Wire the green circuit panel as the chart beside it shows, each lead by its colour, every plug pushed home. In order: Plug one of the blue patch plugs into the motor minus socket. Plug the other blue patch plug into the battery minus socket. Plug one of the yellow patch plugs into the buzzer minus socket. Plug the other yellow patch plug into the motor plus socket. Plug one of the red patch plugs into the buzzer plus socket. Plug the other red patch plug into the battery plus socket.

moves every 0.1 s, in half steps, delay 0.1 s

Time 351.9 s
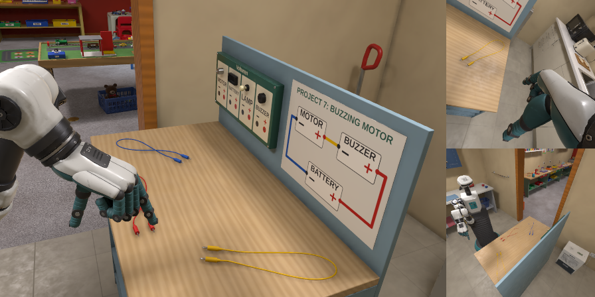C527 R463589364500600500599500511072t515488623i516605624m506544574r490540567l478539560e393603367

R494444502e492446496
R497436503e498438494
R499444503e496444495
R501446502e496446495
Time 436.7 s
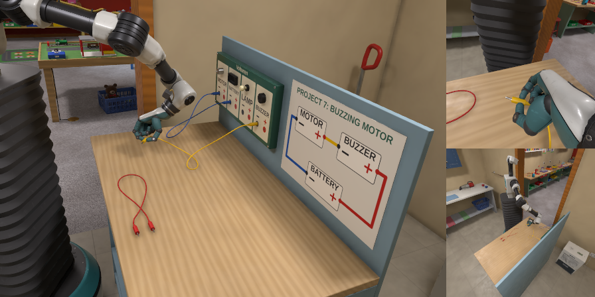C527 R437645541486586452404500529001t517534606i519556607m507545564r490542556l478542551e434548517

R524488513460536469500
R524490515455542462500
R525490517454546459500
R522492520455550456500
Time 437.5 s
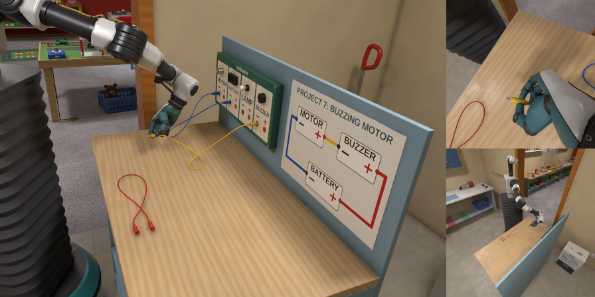C527 R446643546482558421449563558001t517534606i519556607m507545564r490542556l478542551e432555517

R515494531471560453500
R512496534474562454500
R512496534477564453500
R512498536480564454500t501503499i501496499
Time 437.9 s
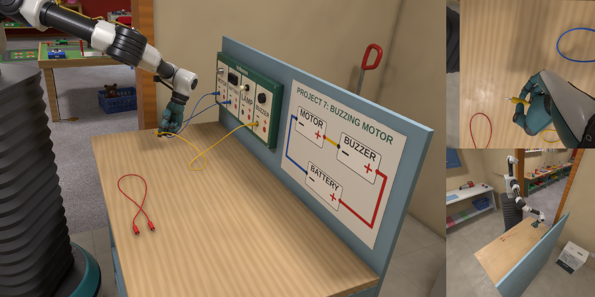C527 R448642552467551421495583556001t517534606i519556607m507545564r490542556l478542551e432557517

R515496537484566453500m500500499
R514496540486566452500t501504498
R516494541490566453500t501505498i500495497
R515494544493566454500t501506497i501494496
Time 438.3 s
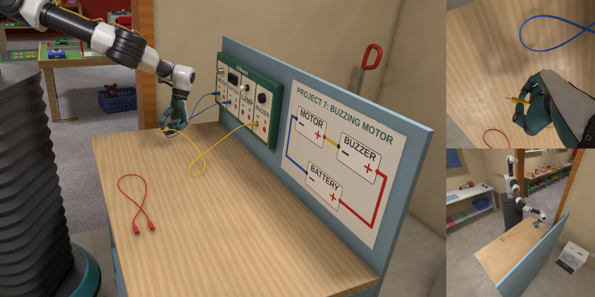C527 R451642560451556433542582539001t518534606i519556608m507545563r490542556l478542551e431558518

R517492545495568455500t501507497i501493496
R520490546499570454500t501506497i501494497
R522488545501568453500t501507497
R522486545503568454500t501508496i501493496
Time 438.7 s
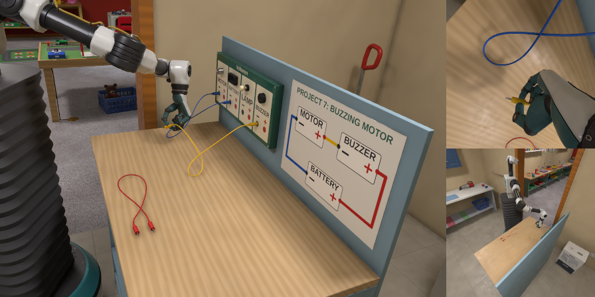C527 R455642570445571456576565510001t518534606i519556607m507545563r490542556l478542551e430562518

R522482545508568455500i501492496
R526478546510568454500t501509496i502491496
R528476545512568456500t501506497i501494497
R528474545515568457500t501506498
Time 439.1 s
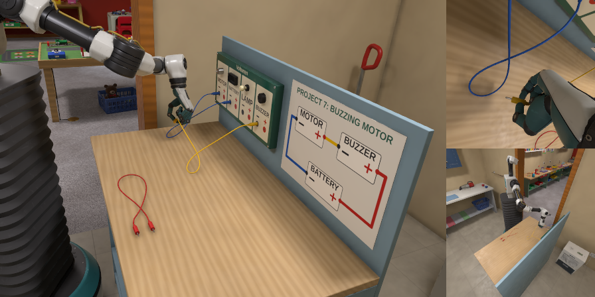C527 R460640580456588483588540475001t518535606i519556608m507545563r490542556l478542551e428568520

R529472543519568457500t501505498i501496497r500501499
R532468544521568457500r500501500
R535466541523566456500t501504498i501496498
R536462538524566458500
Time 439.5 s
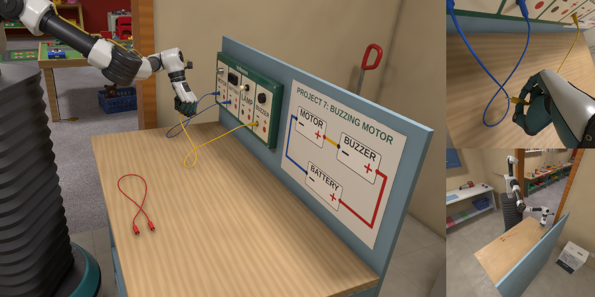C527 R467635589480597510578522441001t518534606i519556607m507545563r490543556l478542551e424575525

R539462535526566457500
R541462534528562459500
R546468531527556461500t500505498i500495498
R550472527526548466500t500504498i500496498
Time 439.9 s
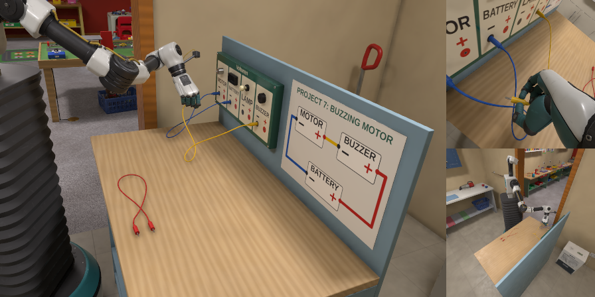C527 R477628597515595528553517417001t518534606i519556608m507545563r490543556l478542551e419582533

R551482525519536476500t500505498
R548488522513524483500t501504498
R530494515508512491500
Rt501505498i501495497
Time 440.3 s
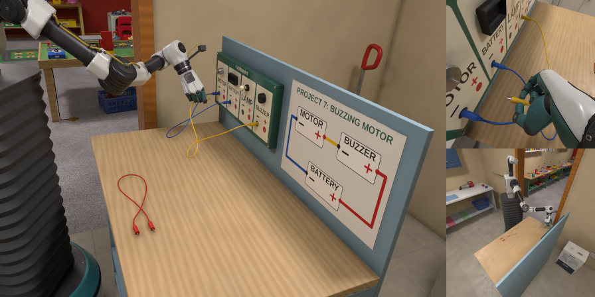C527 R487625602535587534536521409001t518534606i519556608m507545563r490543556l478542551e416585542

Rt500504498
Ri501496498
hold
hold
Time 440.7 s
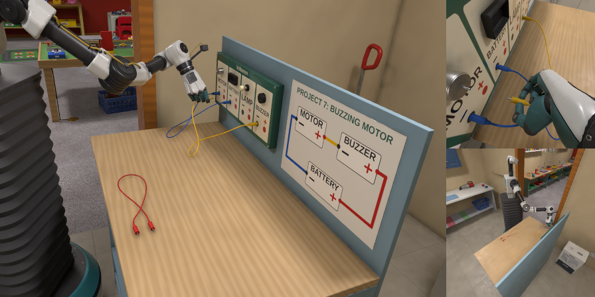C527 R488625602536587534535521409001t518534606i519556608m507545563r490543556l478542551e416585542

R512496504499502498500
R527496510
R534496514501504497500
R532496514
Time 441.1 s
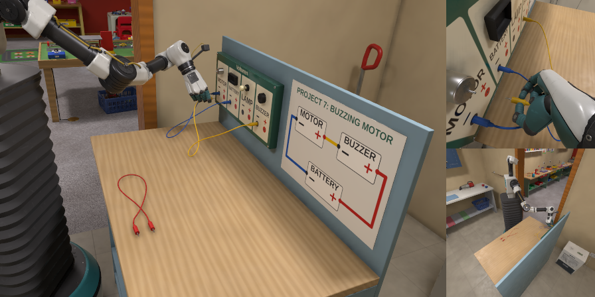C527 R491625603537587534535521408001t518534606i519556608m507545563r490543556l478542551e415585548

R527496512
R522494509500502500500
R515496506
R510494505
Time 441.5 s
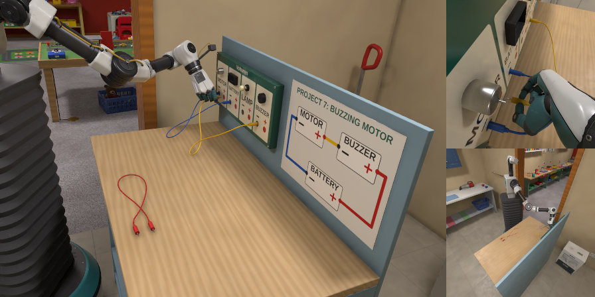C527 R497625606538586533533521408001t518534606i519556608m507545563r490543556l478542551e414582555

R507496502
R507496502
R507496502
R505494502
